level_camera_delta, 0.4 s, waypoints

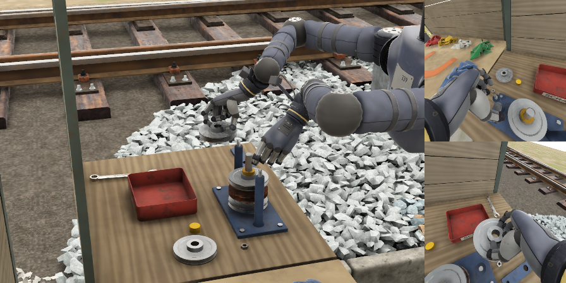R 12 739 1659, -21 90 -38, -87 1 50, 21, tips 17 24 108, 16 74 108, 6 45 63, -10 42 56, -22 42 51. L 119 730 1445, -37 90 22, 50 0 87, 29, tips 16 -16 107, 16 -77 108, 6 -43 74, -10 -40 66, -21 -39 59. Base. Camera 929, 0 42 91, 100 1 0

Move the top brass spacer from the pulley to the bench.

R479587536500500501485t504532481i508466478m500500500r500500500l501499501 L474521581500500500500t499500500i500500500m500500500r500500500l499500500 B500500500
